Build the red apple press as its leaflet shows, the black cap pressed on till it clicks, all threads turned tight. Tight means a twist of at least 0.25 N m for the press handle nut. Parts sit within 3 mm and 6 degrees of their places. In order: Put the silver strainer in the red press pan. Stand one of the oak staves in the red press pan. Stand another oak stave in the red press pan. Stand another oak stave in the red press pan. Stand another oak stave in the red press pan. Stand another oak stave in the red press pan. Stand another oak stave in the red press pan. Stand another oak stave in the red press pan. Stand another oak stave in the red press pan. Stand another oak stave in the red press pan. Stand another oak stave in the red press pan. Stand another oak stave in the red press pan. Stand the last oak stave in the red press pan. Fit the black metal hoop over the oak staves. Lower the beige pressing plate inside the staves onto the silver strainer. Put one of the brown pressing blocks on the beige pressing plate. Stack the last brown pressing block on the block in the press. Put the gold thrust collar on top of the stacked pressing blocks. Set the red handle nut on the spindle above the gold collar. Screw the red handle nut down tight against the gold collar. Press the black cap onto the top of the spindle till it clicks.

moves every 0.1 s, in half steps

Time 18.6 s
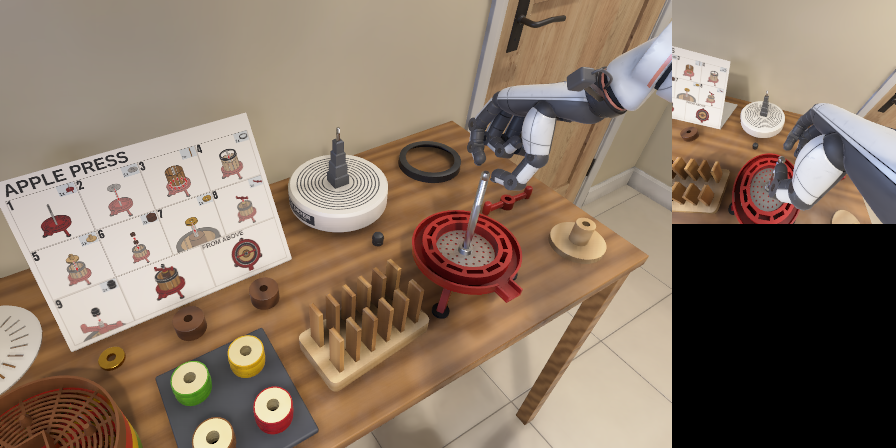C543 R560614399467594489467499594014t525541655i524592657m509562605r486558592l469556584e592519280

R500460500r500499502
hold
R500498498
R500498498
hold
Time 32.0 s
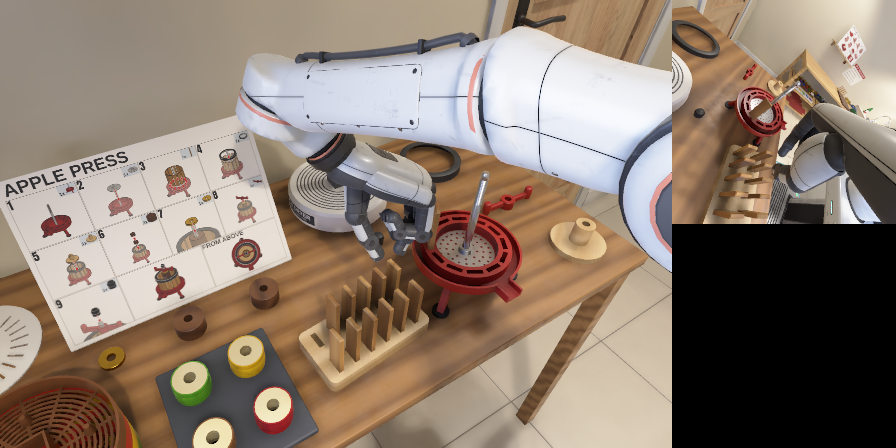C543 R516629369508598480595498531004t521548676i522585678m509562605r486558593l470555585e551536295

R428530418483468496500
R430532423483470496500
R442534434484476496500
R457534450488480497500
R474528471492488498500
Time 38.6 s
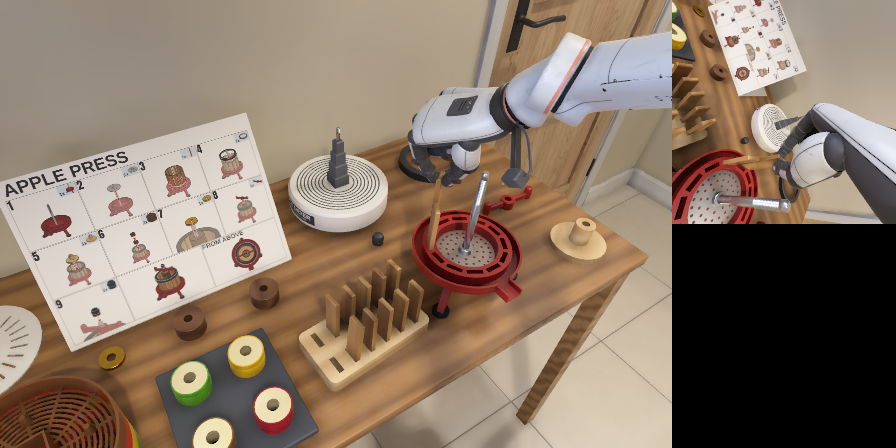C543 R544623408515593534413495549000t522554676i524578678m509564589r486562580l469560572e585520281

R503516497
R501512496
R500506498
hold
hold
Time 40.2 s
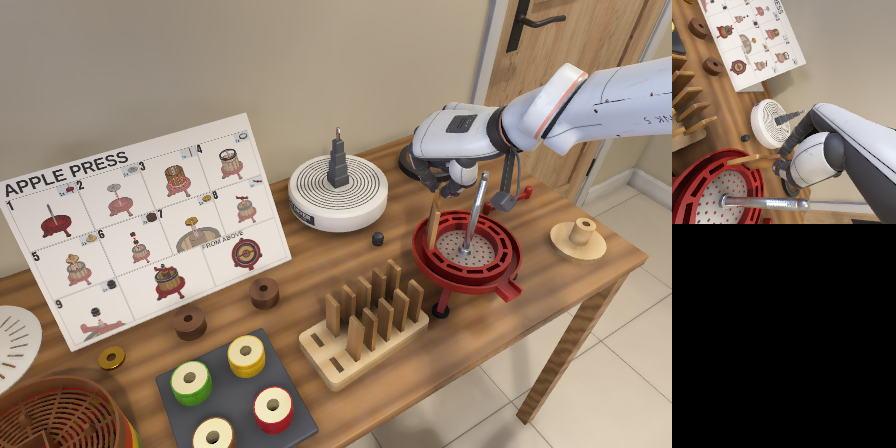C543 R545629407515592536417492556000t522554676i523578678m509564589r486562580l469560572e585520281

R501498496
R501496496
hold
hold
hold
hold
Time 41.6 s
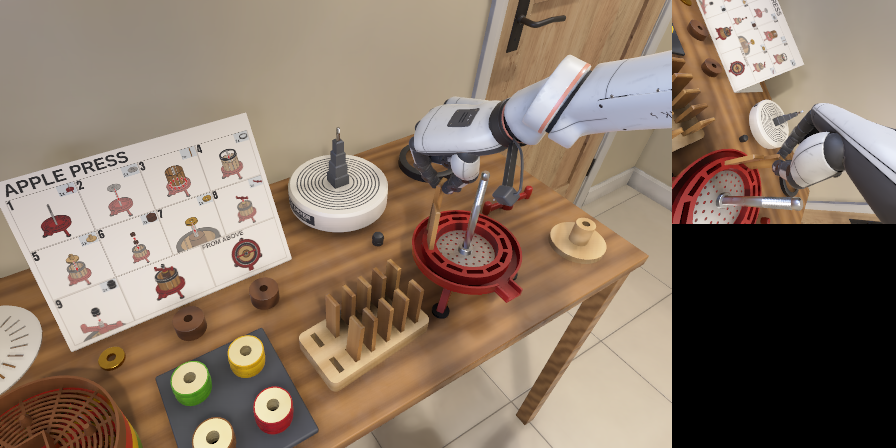C543 R545626407515592536417492556000t522554676i523578678m509564589r486562580l469560572e585520280

R499498498
hold
hold
hold
R503498497498498500500
R503500497497492497500
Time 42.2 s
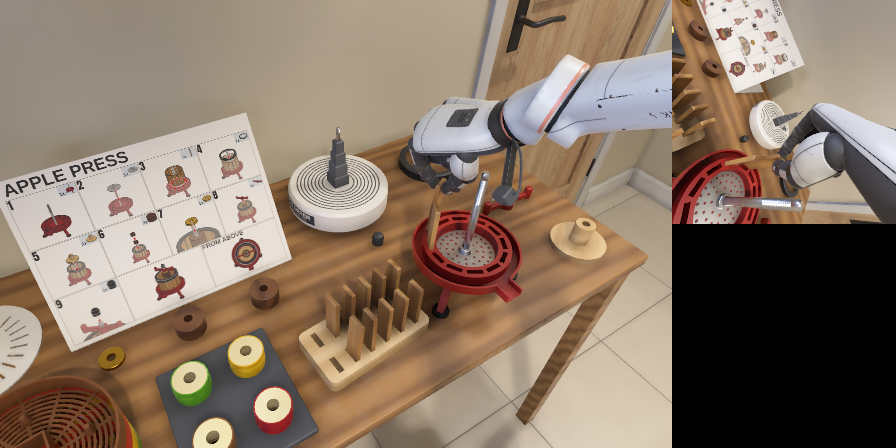C543 R544626407515592536417492555000t522554676i523578678m509564589r486562580l469560572e585520280

R503502497497490497500
R500504498499492498500
R500504498t502515495i502486495
R500506498
R500508498
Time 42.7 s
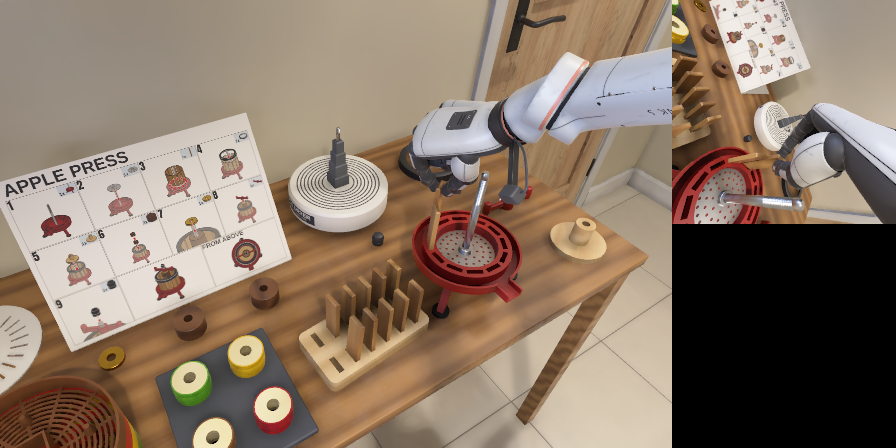C543 R544628407515592535414495551000t522554676i523578678m509564589r486562580l469560572e585520282

R500510498
R500510498
R502508499
R502508499
R502508499
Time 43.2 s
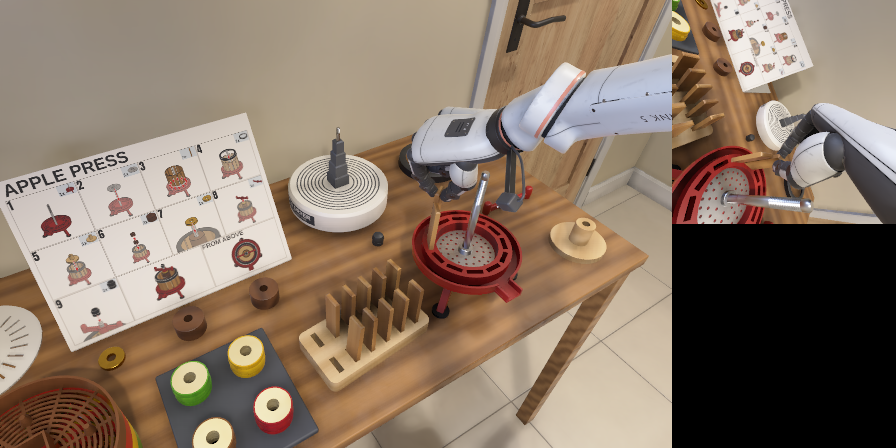C543 R544631407515592535414495551000t522554676i523578678m509564589r486562580l469560572e585521283

R500510498
R500510498
R500508498
R503504497
hold
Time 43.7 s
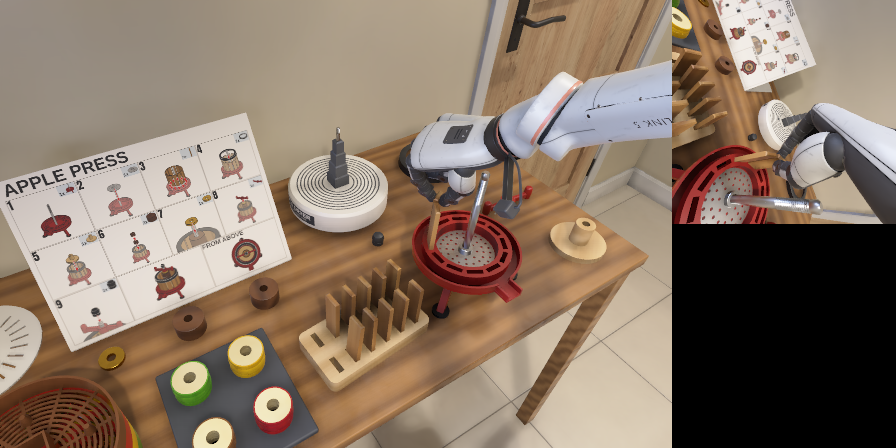C543 R544634407515592535414495551000t522554676i523578678m509564589r486562580l469560572e584521284

hold
R500498498
Rt502512496i502489496
Rt501504499i501496499
Rt500499500i500501500
Rt500499500i500501500
Rt500498500i499502500
Rt500498500i499502500
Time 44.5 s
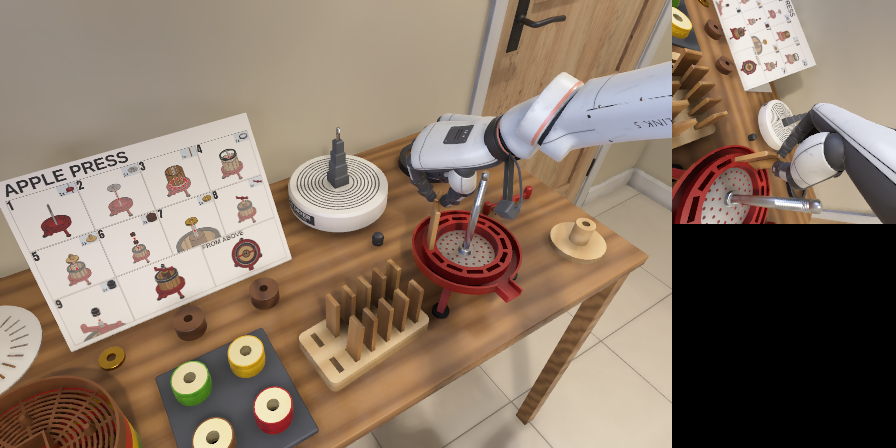C543 R544634407515592535414495551000t521552676i523580678m509564589r486562580l469560572e584521284

Rt500497500i499504500
Rm500500501r500500501l500500501
Rm500500503r500500504l500499502
Rt500499500i500502500m500498510r500497508l501497507
R502494499m500499506r500495507l502495507
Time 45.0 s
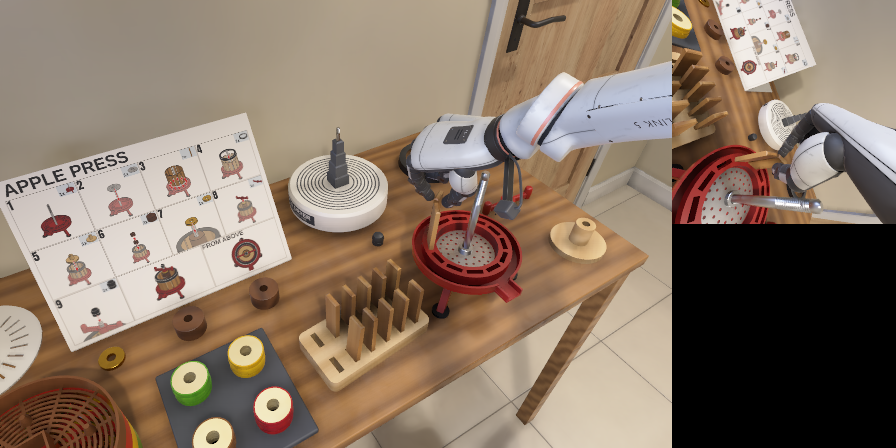C543 R544634407515592535414495551003t521549676i522584678m510563593r486560584l469558575e584521284

R502474499t500499500i500501500m499499509r500497507l501498507
R500454498m499500508r500499506
R499450498500506500500r500500503l500501504
R497458495500514500500r500500503
R494468492498520500500m500500502
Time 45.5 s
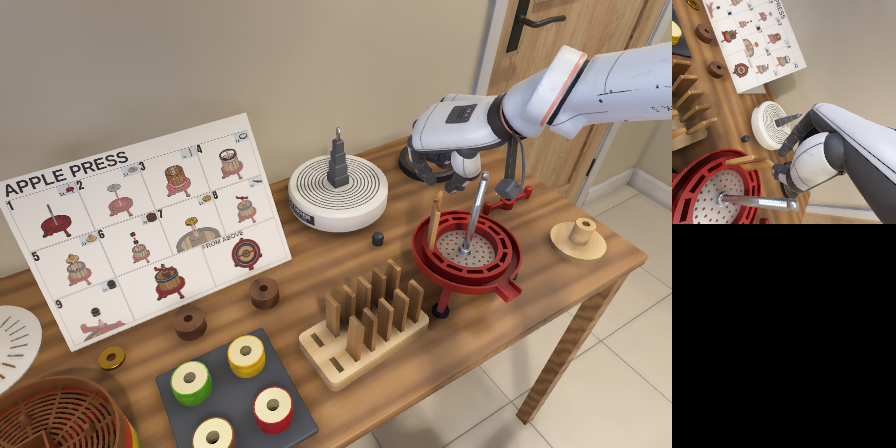C543 R544624407517592534417495555004t521548676i522585678m509562604r486557592l469556583e585520279

R490476489499520498500l501499501
R487480486499520498500
R485484484500520500500
R485488484500518500500
R485490486500518498500
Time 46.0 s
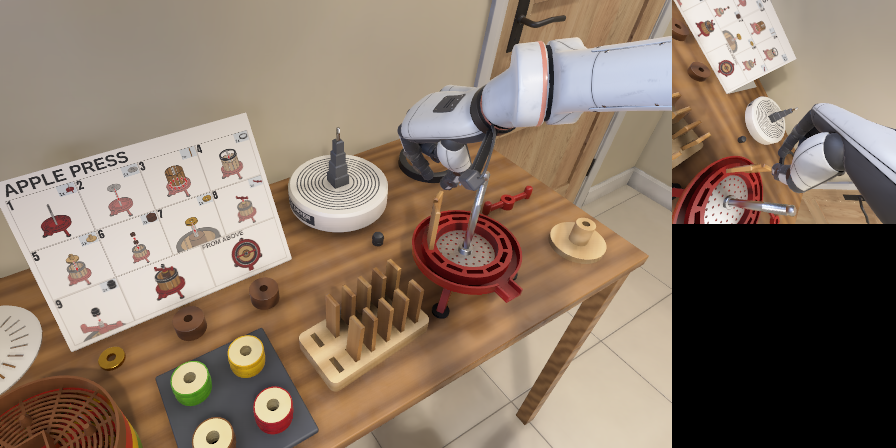C543 R540619403523593530428496569004t521548676i522585678m509562606r486557594l470555585e584518274

R483492485500518498500
R482492483500520500500
R480492481500524500500
R475494477500528500500
R467496473500532498500
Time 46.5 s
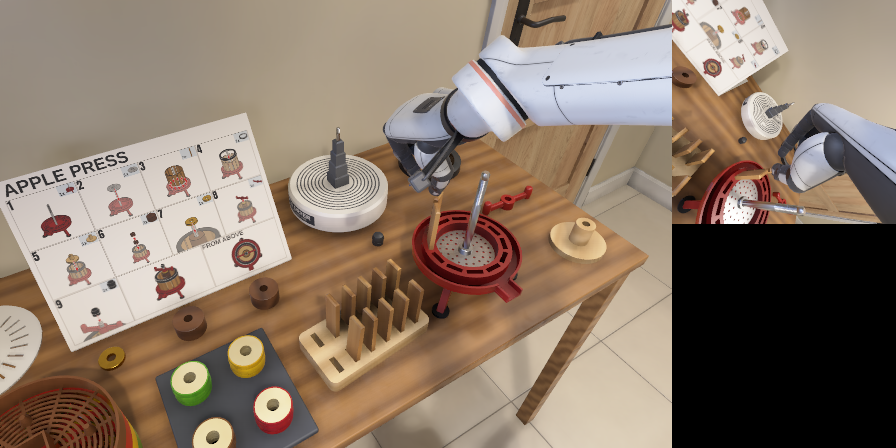C543 R535618398529593524444496583004t521548676i522585678m509562606r486557594l470555585e582518272

R461498468499540498500
R454500462499546498500
R450506459500550498500
R449510458500552500500
R451514457498554500500
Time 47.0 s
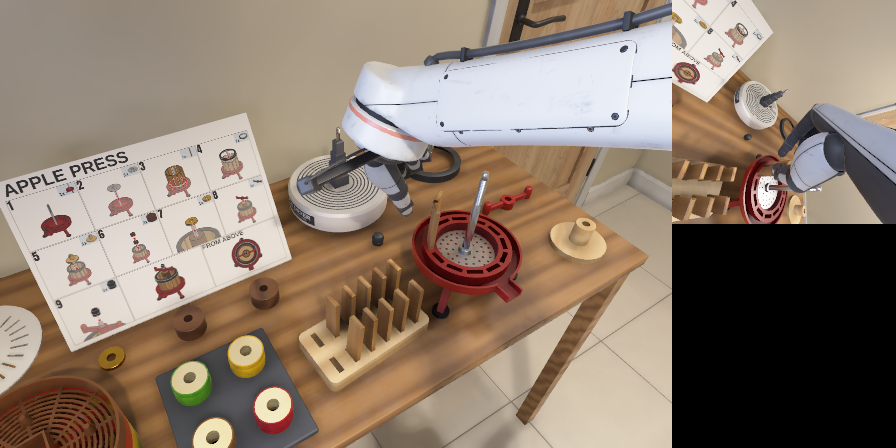C543 R522619387536593509484496599004t521548676i522585678m509562606r486557594l470555585e572520276

R451518457496554499500
R453520457496552499500
R455522458496552499500
R457526458494552499500
R455532458494552499500
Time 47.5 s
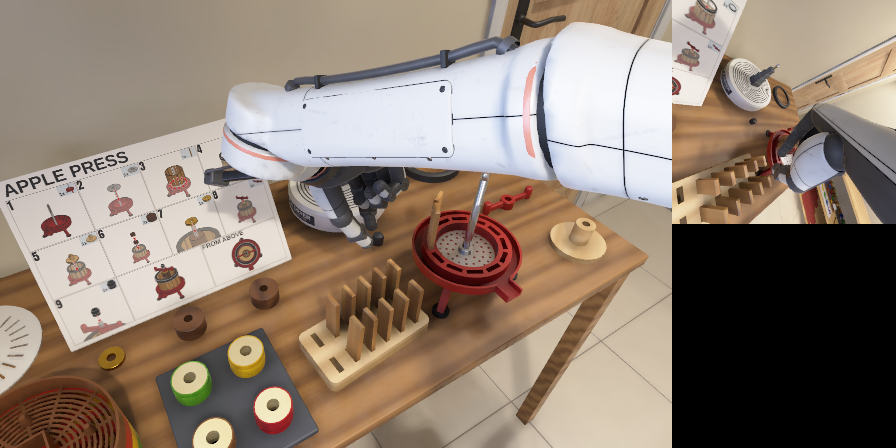C543 R509624375535593490535497594004t521548676i522585678m509562606r486557594l470555585e554530285

R458536461496552499500
R462540462496552501500
R465544465496552501500
R474546473496546501500
R486544482496538501500
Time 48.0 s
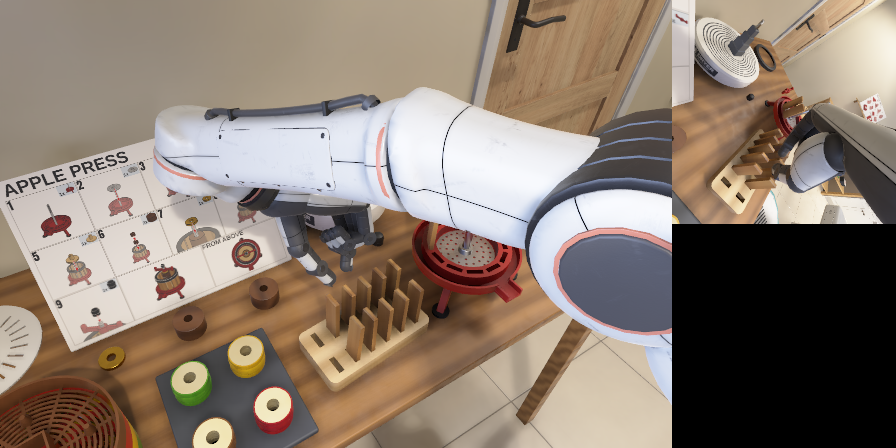C543 R498635366526593474574498568004t521548676i522585678m509562606r486557594l470555585e539545295

R496534491496526501500
R501522496496512501500
R503514497498504501500
R503510497
R502506499
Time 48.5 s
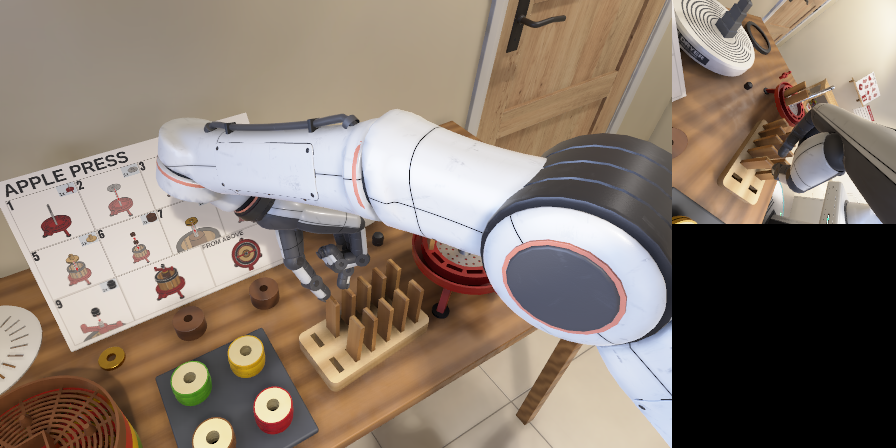C543 R497642364522593470582500558004t521548676i522585678m509562606r486557594l470555585e536550298

hold
hold
hold
R500510494500500502500
R496520493
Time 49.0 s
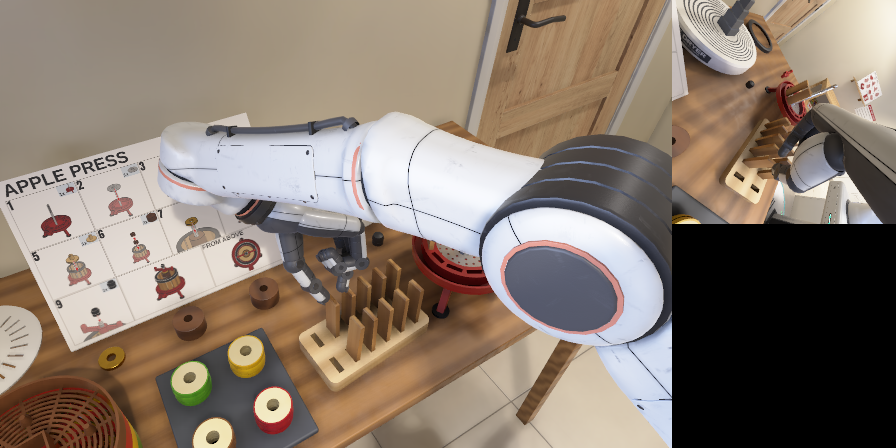C543 R497644364521593469582501558004t521548676i522585678m509562606r486557594l470555585e536550298

R498524493
R501522496
R502520499
R502516499
R502510499
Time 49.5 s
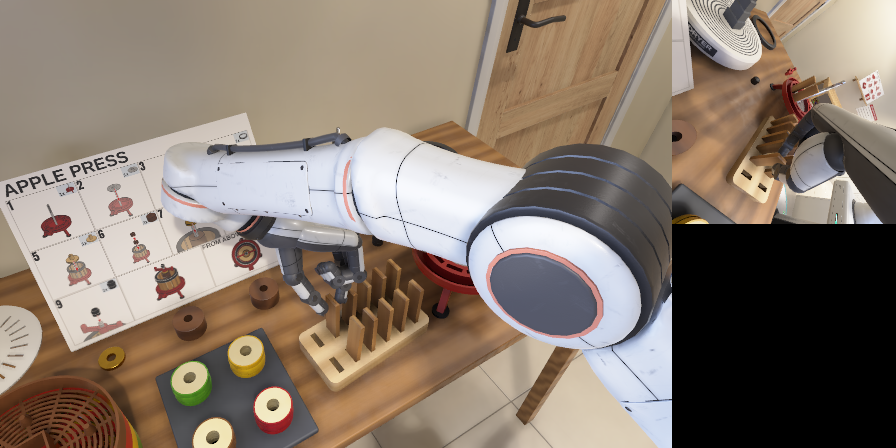C543 R496650363521593469582500558004t521548676i522585678m509562606r486557594l470555585e535552299

hold
hold
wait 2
Rt500501500i500497500
Rt500504500i500495500
Ri500495500
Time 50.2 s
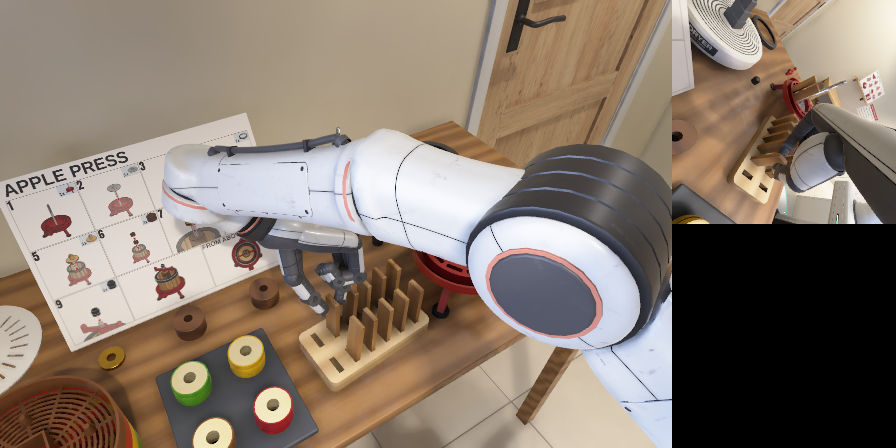C543 R496650363521593469582501558001t521550676i522583678m509562606r486557594l470555585e535552299

Ri501495500
Rt500503500i501495500
Rt500503500i501494500
Rt501505499i501494498m500500499r500500499l500500499
Rt501511496i502488495m500499495r500500496l500501497
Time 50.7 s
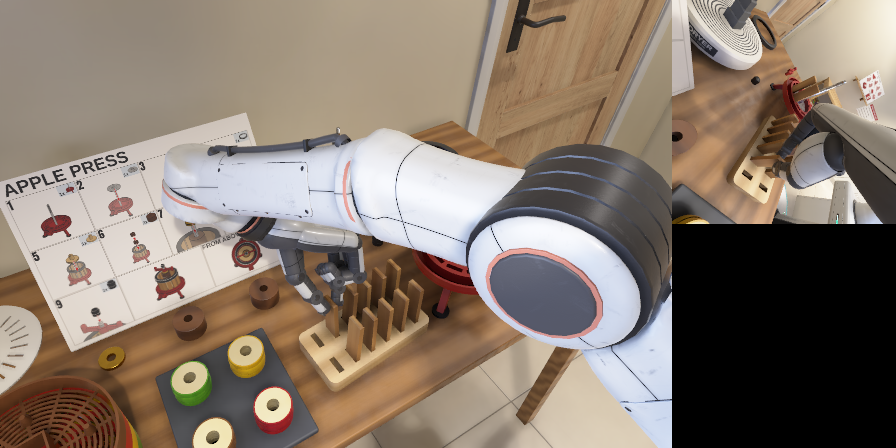C543 R496650363521593469582501558000t521552677i523578679m509562605r486557593l470555584e535552299

R502496499t502517494i503484493l501501496
R502480499m500500495r500500496l501501496
R502460499t501517495i502483494m500500495r500500496l501501496
R502440499r500500496
R502424499500498500500t502516495m500500496r500501496l500501497
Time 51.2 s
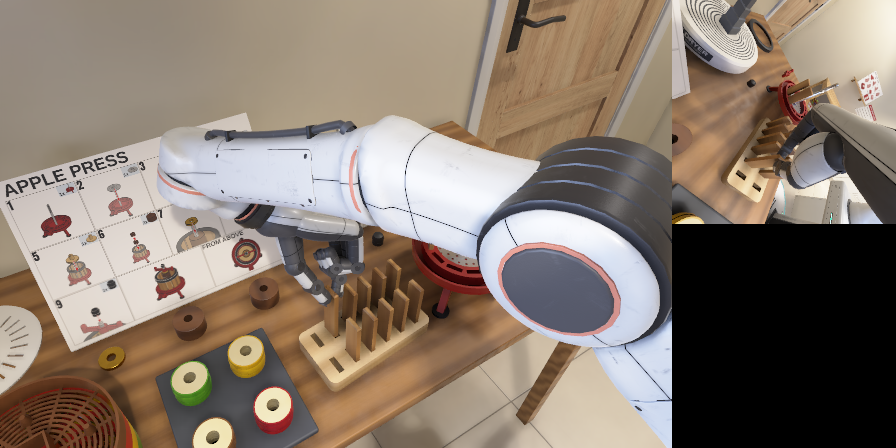C543 R496642363521593469582501558000t521554676i523578678m509562597r486557587l470557578e536550298

R506406501500486500500i503482493m500500496r500501496l500501497
R511390507500472498500
R528394519500460498500m500500496r499501496l500501497
R547408536500452498500
R565420553502448499500m500501497r499502498l500501498
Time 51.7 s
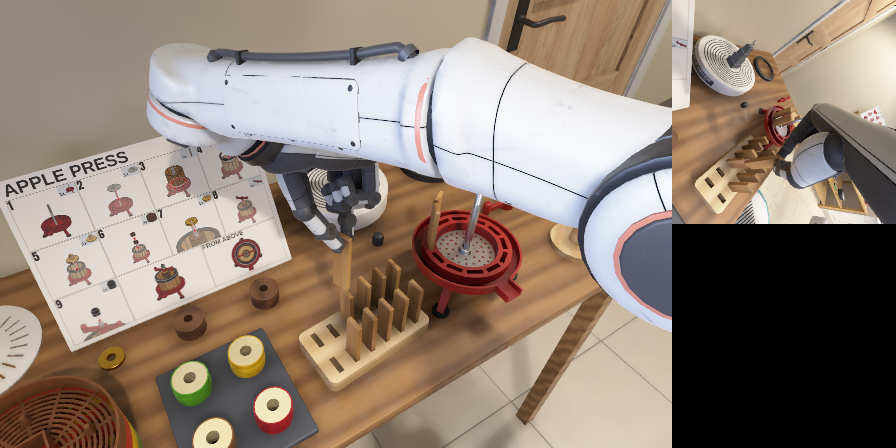C543 R502615369530593477561500579000t521554676i523577678m509562592r486558581l469559574e546536290

R572438559504448499500
R580450567504446499500m500502498r500502499l500501499
R582460568504446499500
R584470568506448500500
R587474571506446501500
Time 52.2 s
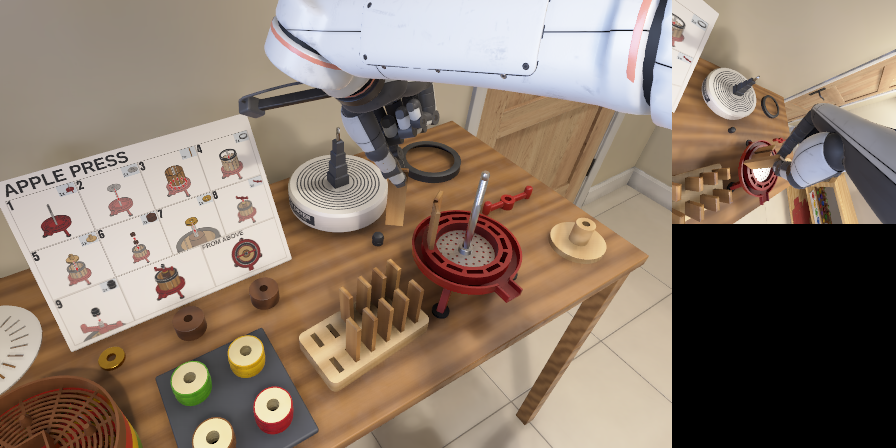C543 R523603389538592496515497599000t521554676i523577678m509564589r486560580l469560572e567523281

R589482572505446503500
R591488574507446504500
R584498568505450503500
R579506563505454503500
R559516545505466503500
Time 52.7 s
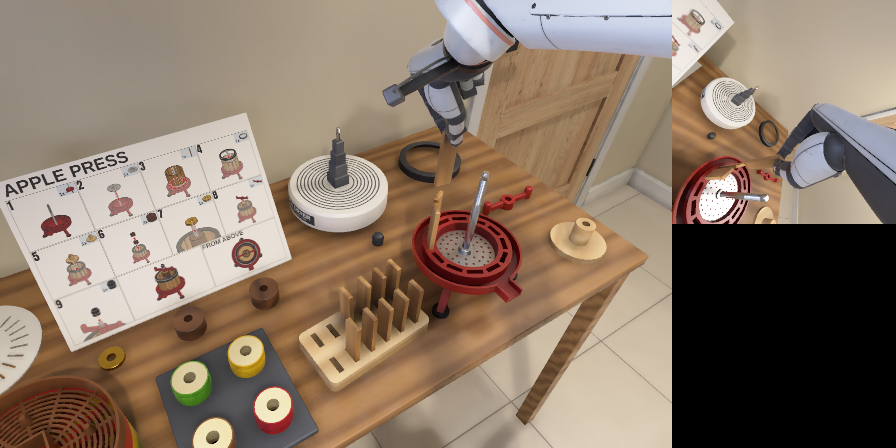C543 R545601409534593516467496594000t521554676i523577678m509564589r486560580l469560572e581519276

R540528529505476503500
R519552515
R507574504
R502584499502500500500
R502576499
